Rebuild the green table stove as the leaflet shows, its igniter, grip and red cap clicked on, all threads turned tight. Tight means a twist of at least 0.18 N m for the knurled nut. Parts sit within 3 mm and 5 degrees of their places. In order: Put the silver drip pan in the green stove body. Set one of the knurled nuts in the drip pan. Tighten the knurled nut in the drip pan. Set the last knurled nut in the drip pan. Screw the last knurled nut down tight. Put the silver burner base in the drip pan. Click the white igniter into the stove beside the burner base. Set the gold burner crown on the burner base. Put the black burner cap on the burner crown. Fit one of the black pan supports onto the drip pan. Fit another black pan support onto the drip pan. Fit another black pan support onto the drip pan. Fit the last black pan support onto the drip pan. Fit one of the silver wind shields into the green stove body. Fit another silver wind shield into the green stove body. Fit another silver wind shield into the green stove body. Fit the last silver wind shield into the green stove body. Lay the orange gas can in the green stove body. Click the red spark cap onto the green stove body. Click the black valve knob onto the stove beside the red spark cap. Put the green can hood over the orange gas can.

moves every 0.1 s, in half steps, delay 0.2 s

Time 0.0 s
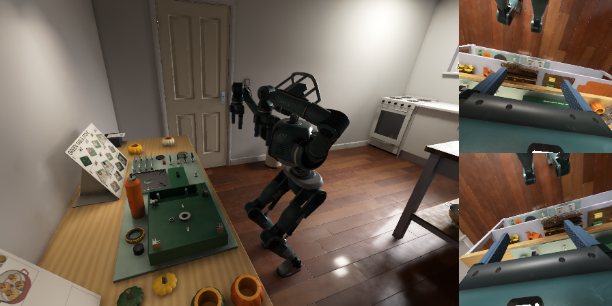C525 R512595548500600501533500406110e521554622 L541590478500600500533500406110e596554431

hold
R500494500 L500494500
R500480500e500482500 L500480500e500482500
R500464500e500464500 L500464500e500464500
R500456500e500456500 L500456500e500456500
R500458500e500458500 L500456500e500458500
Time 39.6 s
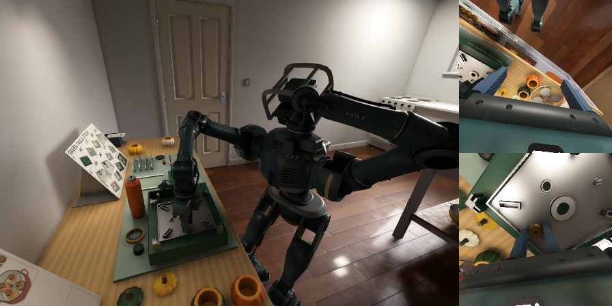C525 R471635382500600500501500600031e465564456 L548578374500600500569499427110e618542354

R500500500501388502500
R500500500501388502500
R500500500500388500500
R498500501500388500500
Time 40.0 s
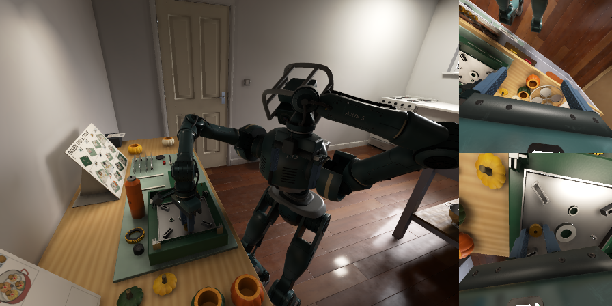C525 R471635382500600500432500573031e463568457 L548578374500600500569499427110e618542354

R500502500501388502500
R500502500501388502500e497510499
R500500500503386501500
R500498500500386500500
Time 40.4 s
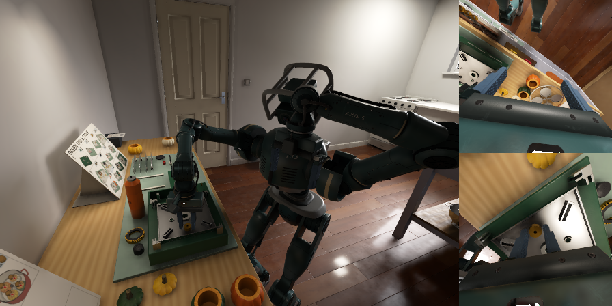C525 R471635382500600499400500496031e461572457 L548578374500600500569499427110e618542354

R500500500500388500500
R500502500501388502500
R500500500501388502500
R500500500502388499500e499506498
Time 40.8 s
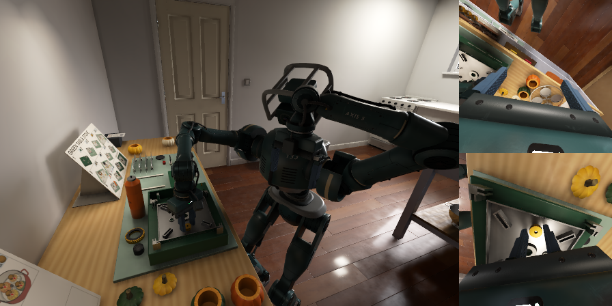C525 R471635382500600500447500415031e460575457 L548578374500600500569499427110e618542354

R500502500502388499500
R500500500501386502500
R500500500501386502500
R500502500500388500500
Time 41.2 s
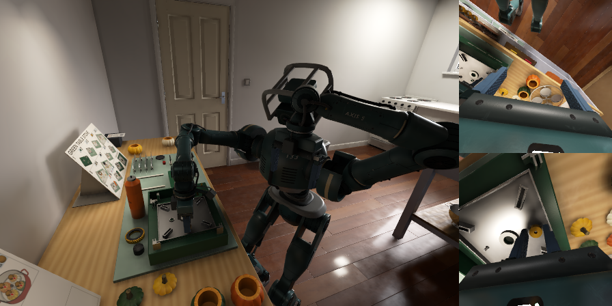C525 R471635382500600500529500404031e459577457 L548578374500600500569499427110e618542354

R500504500500388500500
R500506500501396502469
R500504500501436502500
R502500499502478499500
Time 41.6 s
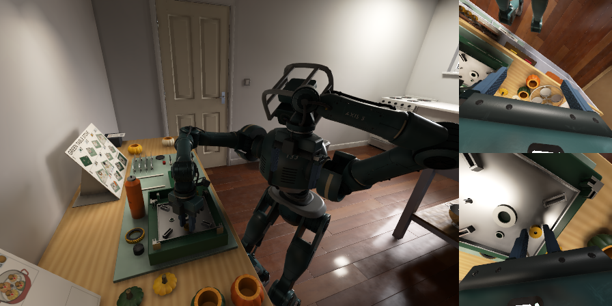C525 R471635382500600499592500460031e459581457 L548578374500600500569499427110e618542354

hold
R500500500500500500500
hold
hold
